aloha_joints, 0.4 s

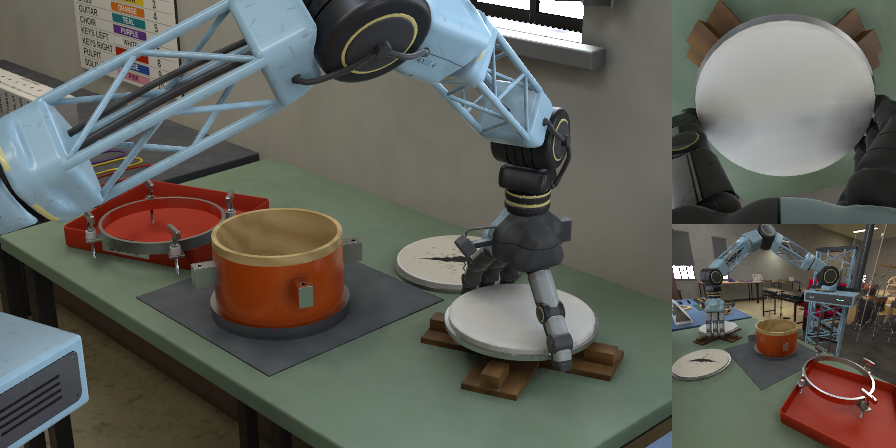R joints 53 61 42 82 -44 54 -49, 752 -367 838, 2 1 -100, 66 75 2, 152, tips 0 -114 161, 30 112 164, 0 115 162, -30 112 164. Torso joints 496. Camera -557 -877 1555, 79 49 -37, 52 -86 -3
[0.932, 1.056, 0.734, 1.432, -0.776, 0.946, -0.850, 1.00, 0.000, -0.114, 0.161, 0.030, 0.112, 0.164, 0.000, 0.115, 0.162, -0.030, 0.112, 0.164, 0.496]

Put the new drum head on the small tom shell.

[0.936, 1.038, 0.742, 1.432, -0.762, 0.963, -0.858, 1.00, 0.000, -0.098, 0.170, 0.030, 0.104, 0.168, 0.000, 0.108, 0.166, -0.030, 0.104, 0.168, 0.496]
